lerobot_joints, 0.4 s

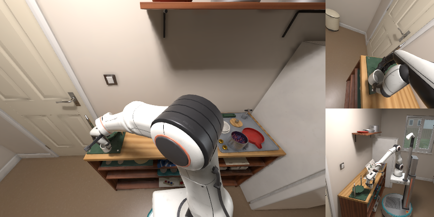R joints -49 15 113 1 19 -13, 443 473 139, 0 -1 -100, 62 79 -1, 45, tips 22 34 176, 34 100 178, 9 99 177, -15 61 79, -31 59 72. Torso joints 519. Base. Camera 25 151 774, 75 -7 -65, -9 -100 0
{"j1.pos": -48.5, "j2.pos": 14.8, "j3.pos": 112.8, "j4.pos": 0.7, "j5.pos": 18.5, "j6.pos": -12.7, "grip.pos": 33, "thumb_x.pos": 21.8, "thumb_y.pos": 33.6, "thumb_z.pos": 176.4, "index_x.pos": 33.7, "index_y.pos": 100.3, "index_z.pos": 177.7, "middle_x.pos": 9.1, "middle_y.pos": 99.3, "middle_z.pos": 177.3, "ring_x.pos": -14.7, "ring_y.pos": 60.7, "ring_z.pos": 79.5, "little_x.pos": -31.1, "little_y.pos": 59.4, "little_z.pos": 72.3, "t1.pos": 519.4, "forward.pos": 0.0, "left.pos": 0.0, "turn_left.pos": 0.0}

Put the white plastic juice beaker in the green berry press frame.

{"j1.pos": -46.0, "j2.pos": 23.7, "j3.pos": 103.5, "j4.pos": 28.9, "j5.pos": 24.5, "j6.pos": -55.8, "grip.pos": 22, "thumb_x.pos": 23.3, "thumb_y.pos": 49.7, "thumb_z.pos": 173.3, "index_x.pos": 32.6, "index_y.pos": 91.1, "index_z.pos": 175.9, "middle_x.pos": 9.0, "middle_y.pos": 93.0, "middle_z.pos": 175.6, "ring_x.pos": -14.7, "ring_y.pos": 60.8, "ring_z.pos": 79.4, "little_x.pos": -30.4, "little_y.pos": 59.3, "little_z.pos": 72.3, "t1.pos": 519.3, "forward.pos": 0.0, "left.pos": -0.1, "turn_left.pos": 0.0}
